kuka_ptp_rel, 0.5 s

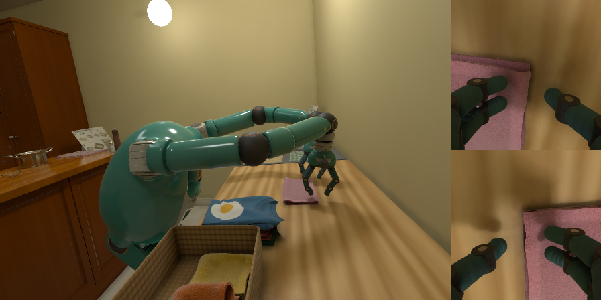R joints 119 32 -69 55 93 -100 -131, 610 -33 821, -14 1 -99, -99 -1 14, 37, tips 0 -28 146, 12 26 147, -12 26 147. L joints 125 56 -93 68 -63 83 37, 612 164 815, -14 -15 -98, 99 0 -14, 36, tips 0 27 145, 12 -26 147, -12 -26 147. Torso joints 322. Base. Camera 512 -887 1156, -24 95 -18, 97 22 -12

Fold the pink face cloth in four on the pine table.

R: PTP_REL {A1 2.68, A2 -0.18, A3 0.25, A4 -2.12, A5 1.30, A6 -2.14, A7 0.13}
R: GRIP(40.3)
R: SET_thumb({thumb_x 0.0, thumb_y -1.9, thumb_z 0.1})
R: SET_index({index_x 0.0, index_y 1.6, index_z 0.0})
R: SET_middle({middle_x 0.0, middle_y 2.1, middle_z 0.0})
L: PTP_REL {A1 2.21, A2 -0.32, A3 0.75, A4 -2.13, A5 0.79, A6 3.43, A7 -0.41}
L: GRIP(36.6)
